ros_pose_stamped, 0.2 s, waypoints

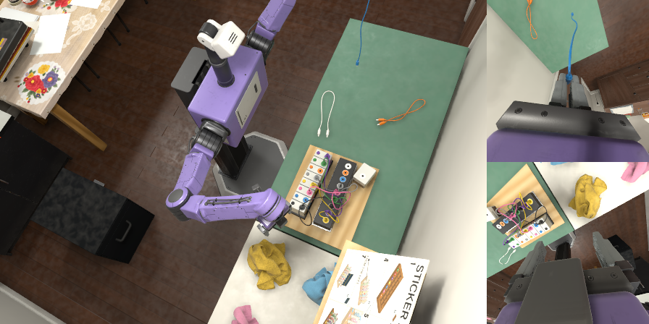R 441 -419 1209, 0 0 -100, -36 -93 0, 94. L 472 476 1390, 17 19 -97, -75 67 0, 11. Base. Camera 660 -636 2490, -30 26 -92, 89 42 -17
right_pose: {position: {x: 0.4412, y: -0.4191, z: 1.2086}, orientation: {x: -0.983, y: 0.183, z: 0.000, w: 0.001}}
right_gripper: {position: 0.0940}
left_pose: {position: {x: 0.4719, y: 0.4762, z: 1.3901}, orientation: {x: -0.406, y: 0.905, z: 0.050, w: 0.116}}
left_gripper: {position: 0.0112}
base: {forward: 0.0000, left: 0.0000, turn_left: 0.000}

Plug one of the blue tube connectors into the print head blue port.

right_pose: {position: {x: 0.4407, y: -0.4200, z: 1.2087}, orientation: {x: -0.983, y: 0.183, z: -0.002, w: 0.002}}
left_pose: {position: {x: 0.4845, y: 0.4268, z: 1.3501}, orientation: {x: -0.406, y: 0.905, z: 0.050, w: 0.116}}
left_gripper: {position: 0.0000}
